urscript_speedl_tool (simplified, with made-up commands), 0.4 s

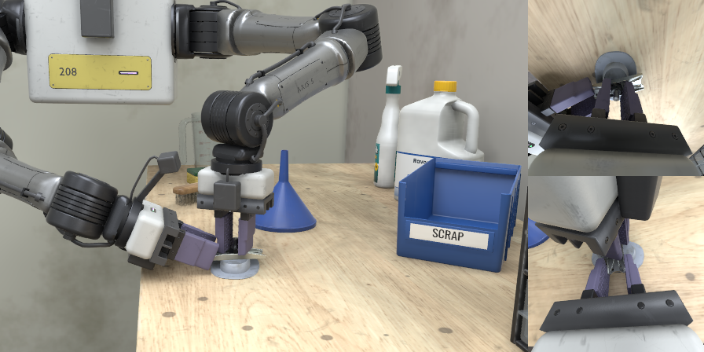R -76 251 748, 90 39 18, 20 0 -98, 26. L -34 242 757, 0 100 0, 96 0 -27, 19. Camera 277, 0 19 98, 100 -2 0

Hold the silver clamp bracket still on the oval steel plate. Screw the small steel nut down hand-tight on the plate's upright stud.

right: speedl(in_tool([0.000, 0.000, 0.000, 0.00, 0.00, 0.00]), a=5)
right: rq_move(196)
left: speedl(in_tool([0.000, 0.001, -0.004, 0.00, 0.00, -1.53]), a=5)
left: rq_move(204)
